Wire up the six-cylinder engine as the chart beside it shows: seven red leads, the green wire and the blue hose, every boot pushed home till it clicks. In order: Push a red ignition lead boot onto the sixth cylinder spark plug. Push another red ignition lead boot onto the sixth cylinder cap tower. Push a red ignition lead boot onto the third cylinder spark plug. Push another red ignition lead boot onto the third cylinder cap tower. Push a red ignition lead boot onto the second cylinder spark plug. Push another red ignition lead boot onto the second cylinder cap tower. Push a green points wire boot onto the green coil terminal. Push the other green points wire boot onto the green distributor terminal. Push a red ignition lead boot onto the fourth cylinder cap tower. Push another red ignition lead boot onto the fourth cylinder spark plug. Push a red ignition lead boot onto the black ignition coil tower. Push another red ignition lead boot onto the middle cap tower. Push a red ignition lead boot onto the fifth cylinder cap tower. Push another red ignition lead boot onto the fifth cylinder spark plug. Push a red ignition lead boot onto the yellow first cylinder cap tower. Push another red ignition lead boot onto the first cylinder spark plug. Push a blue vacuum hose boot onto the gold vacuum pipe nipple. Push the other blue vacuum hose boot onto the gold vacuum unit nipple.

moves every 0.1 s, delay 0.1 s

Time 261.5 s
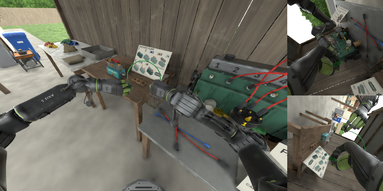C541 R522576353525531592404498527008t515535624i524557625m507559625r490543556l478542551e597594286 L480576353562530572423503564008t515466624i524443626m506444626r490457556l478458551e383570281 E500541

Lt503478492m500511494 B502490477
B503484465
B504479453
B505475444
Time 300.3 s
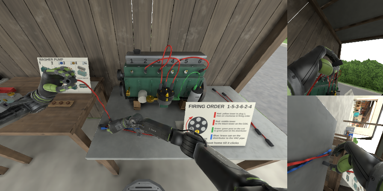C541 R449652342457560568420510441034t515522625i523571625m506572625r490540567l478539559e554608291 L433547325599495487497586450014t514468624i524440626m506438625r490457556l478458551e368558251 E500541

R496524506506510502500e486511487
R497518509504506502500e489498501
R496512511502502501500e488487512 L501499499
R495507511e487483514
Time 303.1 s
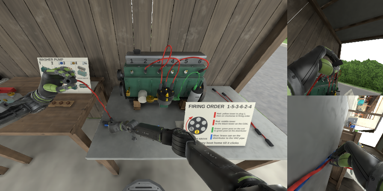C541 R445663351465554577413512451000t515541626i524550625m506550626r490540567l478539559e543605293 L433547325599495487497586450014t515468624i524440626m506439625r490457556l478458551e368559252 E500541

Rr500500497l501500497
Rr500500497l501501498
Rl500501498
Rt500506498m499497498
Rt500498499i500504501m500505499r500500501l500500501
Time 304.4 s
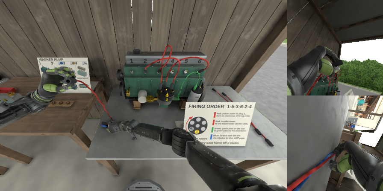C541 R445663351465554576413512451036t515522625i522575623m506571626r490540566l478539559e543605293 L433547325599495487497586450014t515468624i524440626m506439625r490457556l478458551e368559252 E500541

Ri502502502
Ri502501502
R501498497i502500501
R504495492i502499501
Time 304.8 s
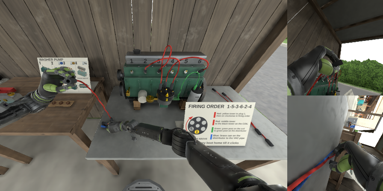C541 R445663351464554576413512451037t515522625i523576625m506571626r490540566l478539559e543605293 L433547325599496487497586450014t515468624i524440626m506439625r490457556l478458551e368559252 E500541

R507491486i502498501
R512486481i501497501
R517481479i499496500
R521480481
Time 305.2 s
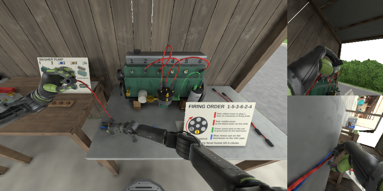C541 R448660345465554576413512451036t515522625i525575626m506571626r490540566l478539559e550609290 L433547325599495487497586450014t515468624i524440626m506439625r490457556l478458551e368558251 E500541

R521482485i499498499
R517487490
R512492494
R506495497
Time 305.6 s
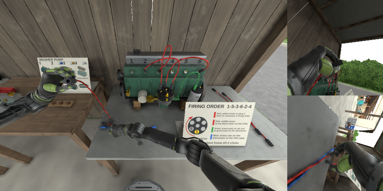C541 R456653339465554577413512452034t515522625i524571625m506571626r490540566l478539559e560614285 L433547325599496487497586450014t515468624i524440626m506439625r490457556l478458551e368559252 E500541

hold
R501499499 Lt502481494m499509496
hold
hold
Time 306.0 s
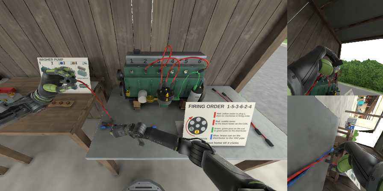C541 R457652338465554577413512452034t515522625i524571625m506571626r490540566l478539559e562614285 L433547325599495487497586450014t515468624i524440626m506439625r490457556l478458551e368559252 E500541

hold
hold
hold
hold
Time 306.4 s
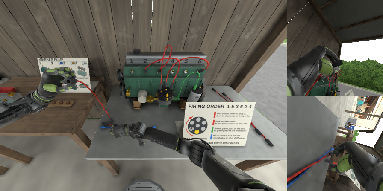C541 R457652338465554577413512452034t515522625i524571625m506571626r490540566l478539559e562614285 L433547325599495487497586450014t515469624i524440626m505439625r490457556l478458551e368559252 E500541

hold
Lt501480493i499511496
hold
hold
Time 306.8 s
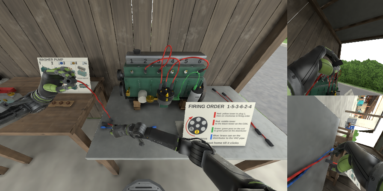C541 R457652338465554577413512452034t515522625i524571625m506571626r490540566l478539559e562614285 L433547325599495487497586450014t515469624i524440626m505440625r490457556l478458551e368559252 E500541

hold
hold
hold
hold
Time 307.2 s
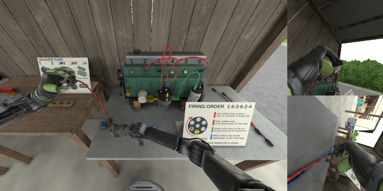C541 R457652338465554577413512452034t515522625i524571625m506571626r490540566l478539559e562614285 L433547325599495487497586450014t515469624i525441625m505439625r490457556l478458551e368559252 E500541

hold
hold
hold
hold
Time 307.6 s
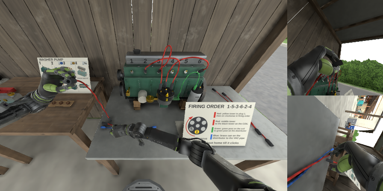C541 R457652338465554577413512452034t515522625i524571625m506571626r490540566l478539559e562614285 L433547325599495487497586450014t515469624i525441625m505439625r490457556l478458551e368559252 E500541

hold
hold
hold
hold
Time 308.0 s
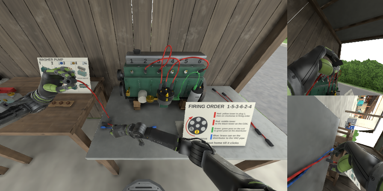C541 R457652338465554577413512452034t515522625i524571625m506571626r490540566l478539559e562614285 L433547325599495487497586450014t515469624i525441625m505439625r490457556l478458551e368559252 E500541

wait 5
R502499499 L503499498 B501501500
R504499497 L504499496 B502502500
R505499495 L505499495 B504504500
R506499494 L507499494 B505507500
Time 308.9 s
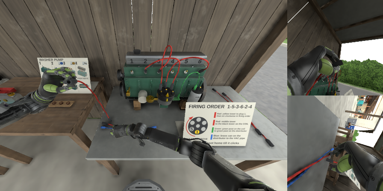C541 R458652338465554577413512452034t515522625i524571625m506571626r490540566l478539559e563614284 L434547324599496487497586450014t515469624i525441625m505439625r490457556l478458551e368558251 E500541

R508499493e509501498 L509499493 B507509500
R510499492 L509499491 B508509500
R511498491 L511498490t503479493i497510496 B509510500
R513499491 L513498489 B509511500
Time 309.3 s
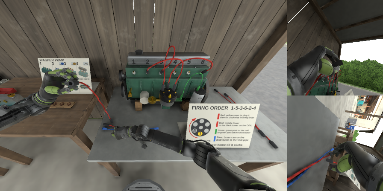C541 R461652334465554577413512451034t515522625i524571625m506571626r490540566l478539559e567615282 L437547321599495487497586449014t515469624i525441625m505439625r490457556l478458551e368558249 E500541

R512500490 L513499489 B509512500
R512499489 L512499489 B510512500
R511498490 L511498489 B510511500
R512499491 L512499491 B509511500
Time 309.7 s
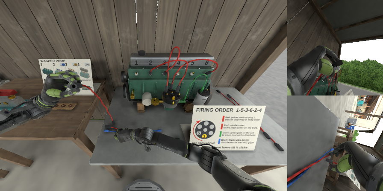C541 R466652330465554577413512451034t515522625i524571625m506571626r490540566l478539559e572616279 L442547317599495487497586450014t516469624i524440625m505440625r490457556l478458551e367558247 E500541

R511499491 L512499491 B508510500
R510499492 L510498490 B507509500
R508499493 L509498492 B507508500
R507499494 L507499494 B505506499
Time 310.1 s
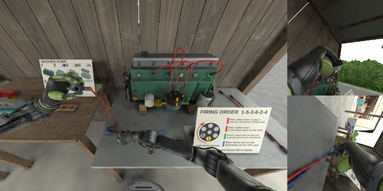C541 R470652327465554577413512452034t515522625i524571625m506571626r490540566l478539559e577617276 L446547313599495487497586450014t516469624i524440625m505440625r490457556l478458551e367557246 E500541

R505499496e504499500 L505500496t501479493i498511496 B503504500
Re502498501 B502502500
hold
hold
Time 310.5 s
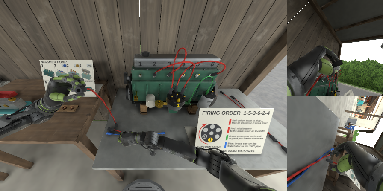C541 R472652326465554577413512452034t515522625i524571625m506571626r490540566l478539559e578617275 L448547312599495487497586450014t515469624i524440625m505440625r490457556l478458551e366557245 E500541

L501499499
hold
hold
hold
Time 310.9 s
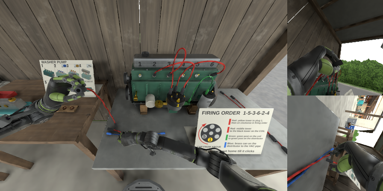C541 R472652326465554577413512452034t515522625i524571625m506571626r490540566l478539559e578617275 L448547312599495487497586450014t515469624i524440625m505440625r490457556l478458551e366557246 E500541

hold
hold
hold
hold
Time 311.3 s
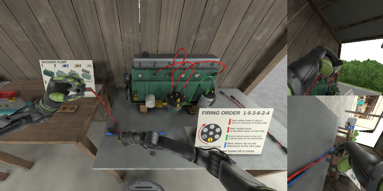C541 R472652326465554577413512452034t515522625i524571625m506571626r490540566l478539559e578617275 L448547312599495487497586450014t515469624i524440625m505440625r490457556l478458551e366557246 E500541

hold
hold
hold
Lt500479493m501508496
hold
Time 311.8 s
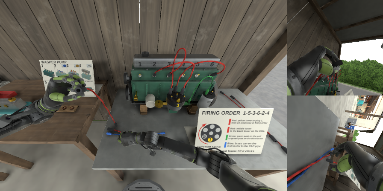C541 R472652326465554577413512452034t515522625i524571625m506571626r490540566l478539559e578617275 L448547312599495487497586450014t515469624i524440625m505440625r490457556l478458551e366557246 E500541

hold
hold
hold
hold
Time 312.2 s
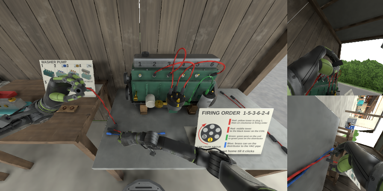C541 R472652326465554577413512452034t515522625i524571625m506571626r490540566l478539559e578617275 L448547312599495487497586450014t514469624i524441625m507439625r490457556l478458551e366557246 E500541

hold
hold
R497497506499497498500
R492496515498494496500
